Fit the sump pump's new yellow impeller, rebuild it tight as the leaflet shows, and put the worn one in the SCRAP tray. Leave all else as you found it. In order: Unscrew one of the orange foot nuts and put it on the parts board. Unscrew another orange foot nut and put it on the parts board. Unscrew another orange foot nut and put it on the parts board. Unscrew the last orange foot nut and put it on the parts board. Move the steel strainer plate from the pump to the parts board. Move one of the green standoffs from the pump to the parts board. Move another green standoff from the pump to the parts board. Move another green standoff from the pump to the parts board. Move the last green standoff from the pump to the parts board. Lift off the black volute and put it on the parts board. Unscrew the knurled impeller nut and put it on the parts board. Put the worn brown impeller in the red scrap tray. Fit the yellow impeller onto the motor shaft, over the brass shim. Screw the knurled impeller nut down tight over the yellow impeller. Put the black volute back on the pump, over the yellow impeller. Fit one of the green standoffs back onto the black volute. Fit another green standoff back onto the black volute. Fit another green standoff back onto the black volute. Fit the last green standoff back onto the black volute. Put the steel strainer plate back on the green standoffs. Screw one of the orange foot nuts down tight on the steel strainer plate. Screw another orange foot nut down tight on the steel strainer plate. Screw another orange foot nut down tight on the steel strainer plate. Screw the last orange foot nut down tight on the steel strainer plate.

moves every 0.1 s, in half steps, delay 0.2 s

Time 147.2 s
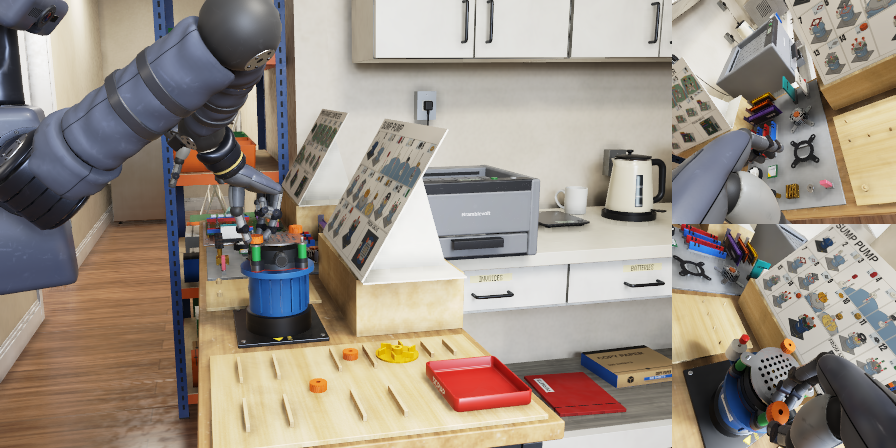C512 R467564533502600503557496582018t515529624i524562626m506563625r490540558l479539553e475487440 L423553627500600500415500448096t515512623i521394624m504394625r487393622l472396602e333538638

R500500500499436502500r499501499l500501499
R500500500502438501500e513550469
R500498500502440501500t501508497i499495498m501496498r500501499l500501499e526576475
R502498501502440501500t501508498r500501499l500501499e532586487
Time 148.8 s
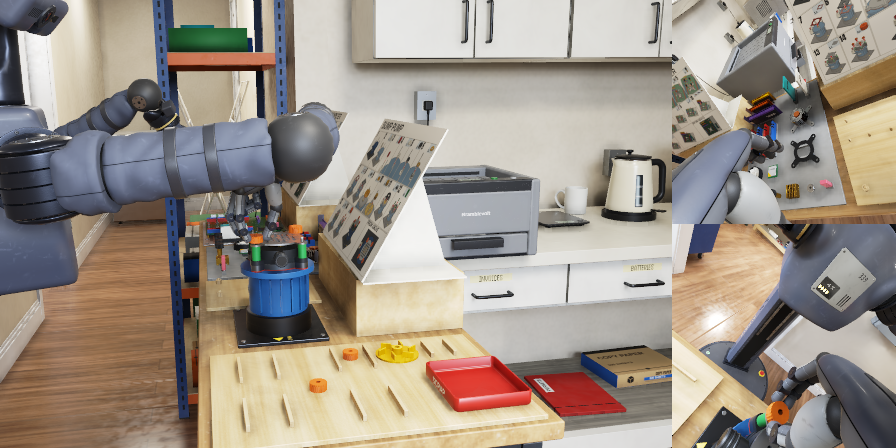C512 R467564533495600499417495444018t515529624i524562626m507563625r490543556l478542551e489520472 L423553627500600500415500448096t515512623i521394624m504394625r487393622l472396602e333538638

R499498502500388497500e457392566
R500498500501388496500e453404552
R500498500500396497500e462428533
R501496498500434497500
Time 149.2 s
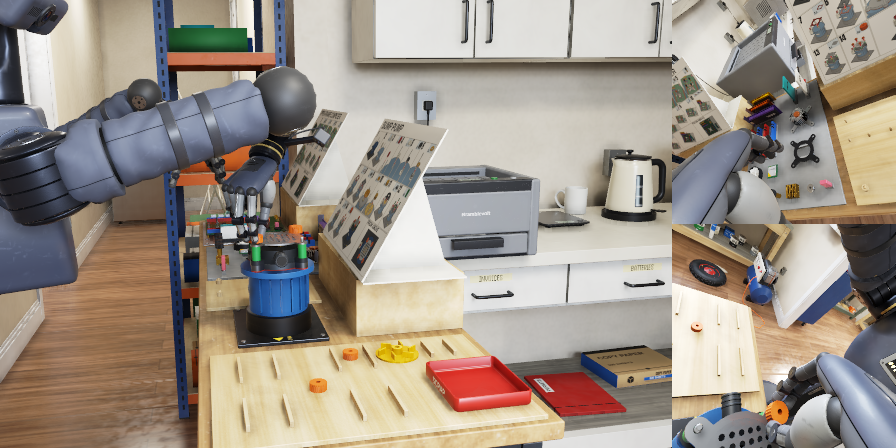C512 R467564534498600497477496403018t516529624i524562626m507563625r490543556l478542551e481501486 L423553627500600500415500448096t515512623i521394624m504394625r487393622l472396602e333538638

R501494498500476497500
hold
hold
hold
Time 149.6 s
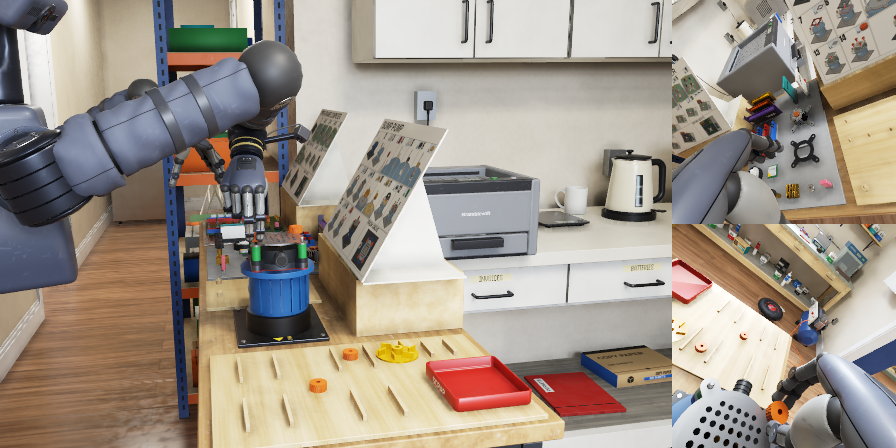C512 R467563533499600496507496400018t516529624i524562626m507563625r490543556l478542551e479497488 L423553627500600500415500448096t515512623i521394624m504394625r487393622l472396602e332538638

R501490498501516498500t500508498i499495499m499497499
R501480498501530498500e497488495
R501480498500528500500i499495498
R503484497500526500500
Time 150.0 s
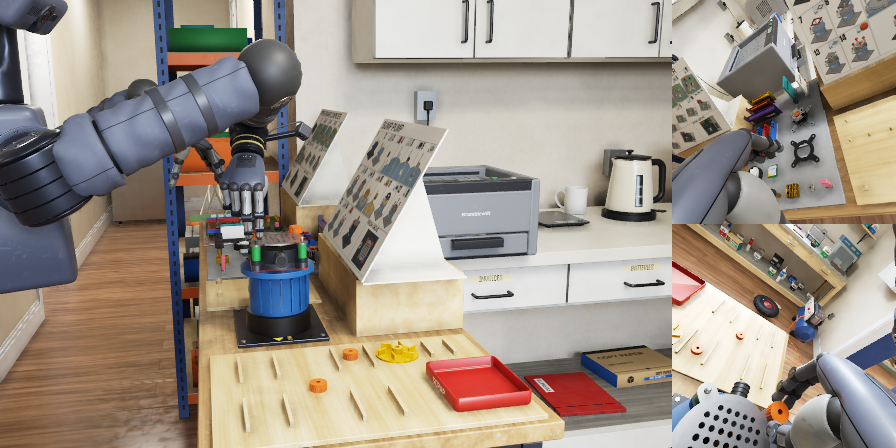C512 R467561533500600496495496400019t515529624i524562626m506563626r490543556l478542551e479495487 L423553627500600500415500448096t515512623i521394624m504394625r487393622l472396602e332538638

R511482483500536500500
R519480471500548500500e509492458
R520486470500542500500e508492460
R518494473500532500500e507498467
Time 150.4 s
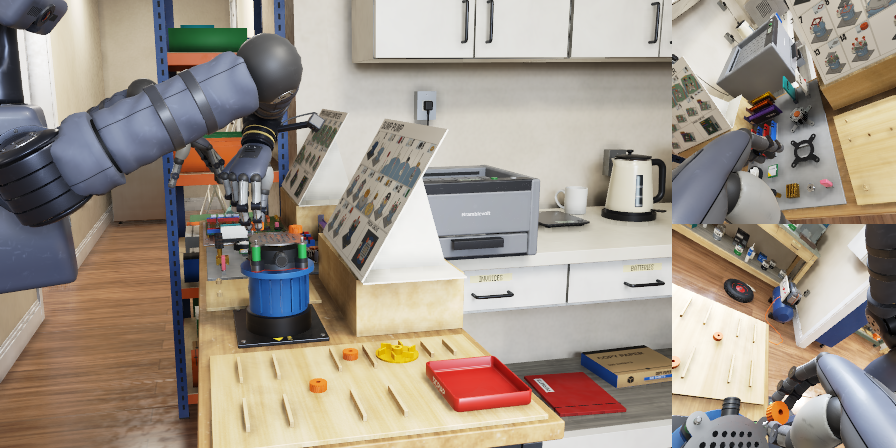C512 R469557530499600496468496405019t515529624i524562625m506563626r490543556l478542551e480494482 L423553627500600500415500448096t515512623i521394624m504394625r487393622l472396602e332538638

R515498476500528500500
R518500473500532500500
R528506458500552500500e513506438
R539512441500574500500e514510412
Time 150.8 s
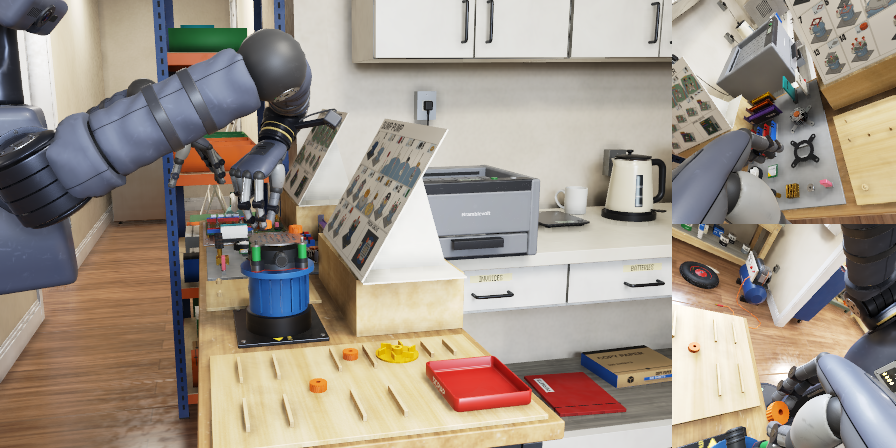C512 R472556524498600497446496416019t515529624i524562625m506563626r490543556l478542551e482494473 L423553627500600500415500448096t515512623i521394624m504394625r487393622l472396602e333538638

R547520429500590500500e511518391
R548530428500598500500t501510497i499494498m500496498e508538376
R543542434500600500500t501511497m500495498e503560369
R538554440499602502500t501512497i499493498e494572371
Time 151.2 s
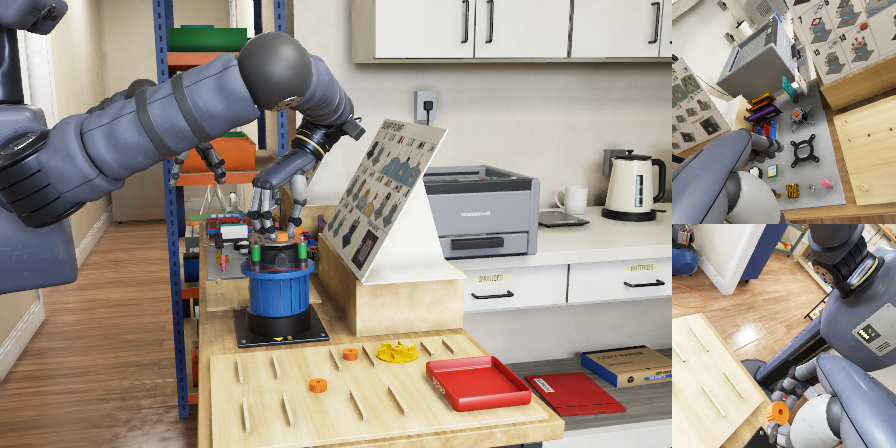C512 R482561510497600499406496467019t515529624i524562625m506563625r490543556l478542551e484499450 L423553627500600500415500448096t515512623i521394624m504394625r487393622l472396602e333538638

R531564448500602500500e480578373
R528574455500602500500e466570382
R523582464500602500500e454554393
R515590473501600498500
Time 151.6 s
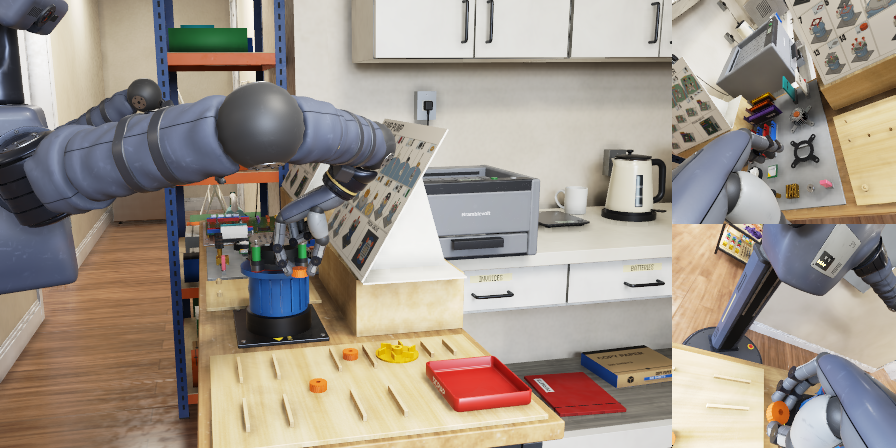C512 R489575499496600501410496543018t515529624i524562625m506563625r490543556l478542551e479515423 L423553627500600500415500448096t515512623i521394624m504394625r487393622l472396602e332538638

R510594482501594498500
R506588490501584498500
R502568494501564498500
R500546497498542499500
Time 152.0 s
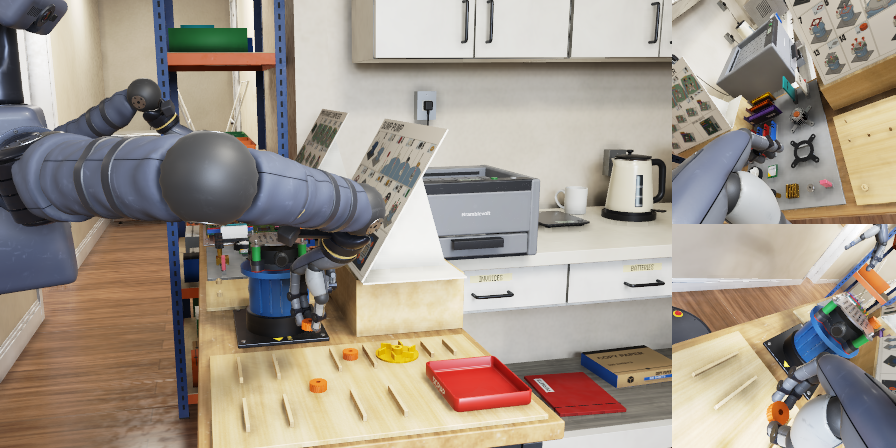C512 R492595494497600503460496592018t515529624i524562625m506563625r490543556l478542551e469525406 L423553627500600500415500448096t515512623i521394624m504394625r487393622l472396602e332538638

R499534502498524499500e493516489
R499528502501510498500
R500528500
R500526500
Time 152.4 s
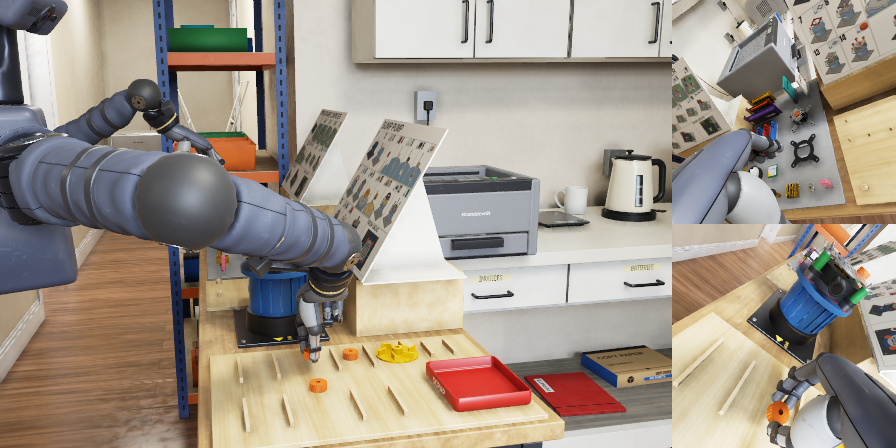C512 R492603494498600504481496598018t515529624i524562625m506563625r490543556l478542551e466528403 L423553627500600500415500448096t515512623i521394624m504394625r487393622l472396602e333538638

R499518502500500500500
hold
hold
hold
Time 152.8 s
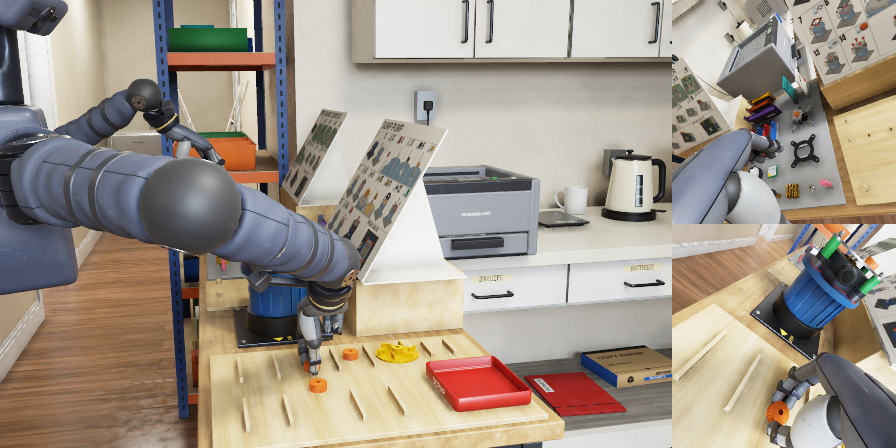C512 R492607494499600504482496598018t515529624i524562625m506563625r490543556l478542551e467529404 L423553627500600500415500448096t515512623i521394624m504394625r487393622l472396602e333538638

Rt501506499i499497499m500497499
R500496497t500499500i500499500m500499500
R500474497t500499500i500502500m500502500
R500454500t500498500i500503500m500503500
R499456502500506500500t500497500i500504500m500504500
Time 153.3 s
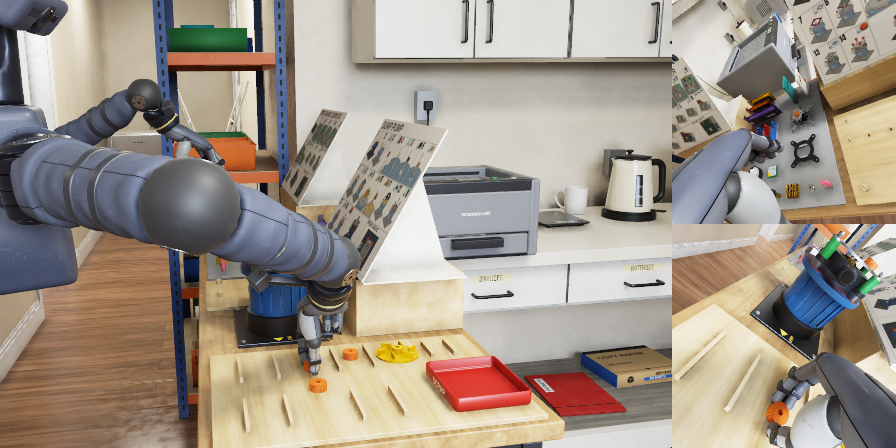C512 R492605494499600504481496598021t515527625i524563626m506563626r490543556l478542551e466528403 L423553627500600500415500448096t515512623i521394624m504394625r487393622l472396602e333538638

R499466502500512500500t500494500i500507500m500507500r500499502l500499501
R500458503500526500500t500496500r500496504l501498505
R500444506500540500500r500499505l500499504
R497432513500554500500r500499503l501498504
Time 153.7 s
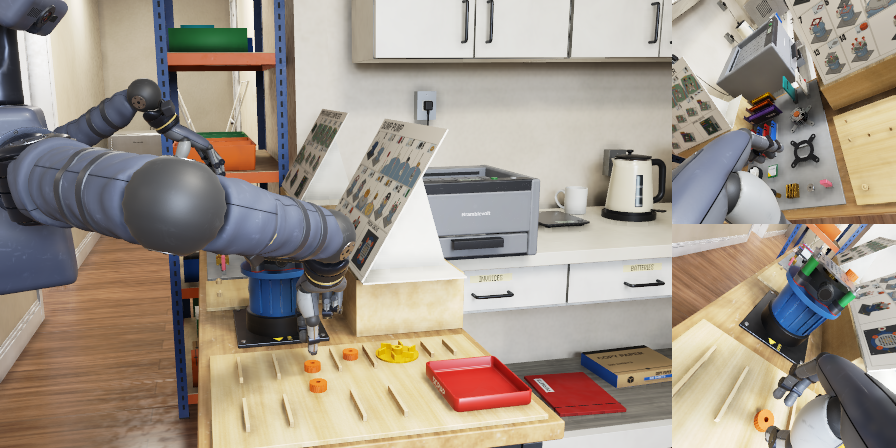C512 R492595494499600504492496600033t514522624i524570625m506570625r490542558l478541552e463528400 L423553627500600500415500448096t515512623i521394624m504394625r487393622l472396602e333538638

R494428519500564500500r500501504l501499504
R495428525500568500500l501499504
R497436531499568502500r500500503
R496442539499568502500
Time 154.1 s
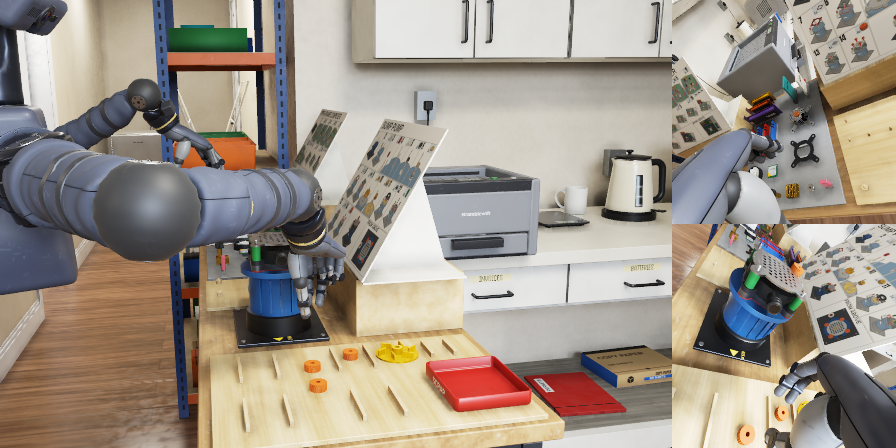C512 R491580498501600504536496593034t514522624i524571625m506571625r490541563l479539558e459528397 L423553627500600500415500448096t515512623i521394624m504394625r487393622l472396602e333538638

R495446543500570500500r500500502e553450555
R490450552500576500500r500499501e570436588
R490452562500580500500r500499501
R490458570500586500500
